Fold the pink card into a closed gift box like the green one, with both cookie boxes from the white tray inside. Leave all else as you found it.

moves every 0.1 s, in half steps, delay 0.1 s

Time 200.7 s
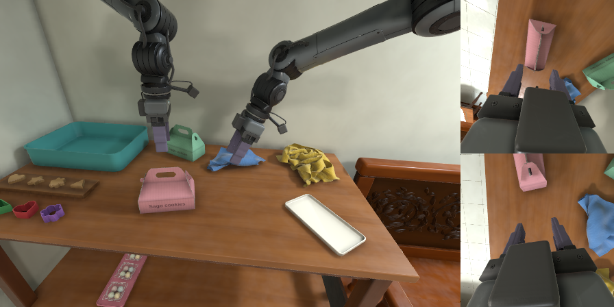C529 R504581388459591493484500599057e586484353 L457570380500600500484500599057e398465408

hold
hold
hold
hold
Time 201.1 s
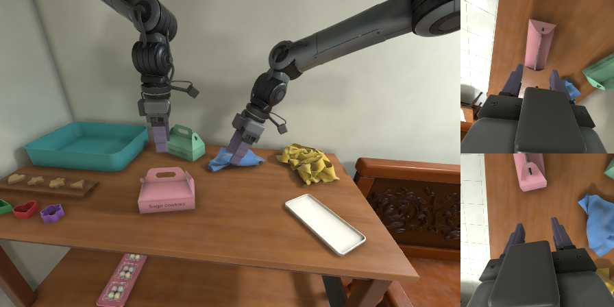C529 R504581388459591493484500599057e586484353 L457570380500600500484500599057e398465408

hold
hold
hold
hold
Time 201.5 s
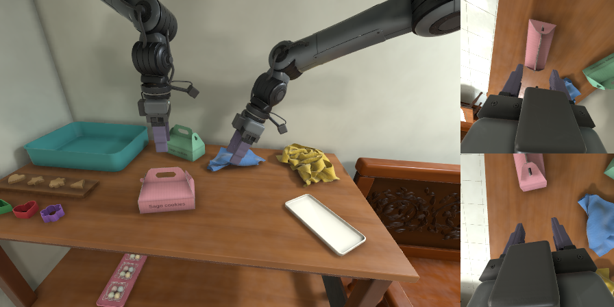C529 R504581388459591493484500599057e586484353 L457570380500600500484500599057e398465408

done
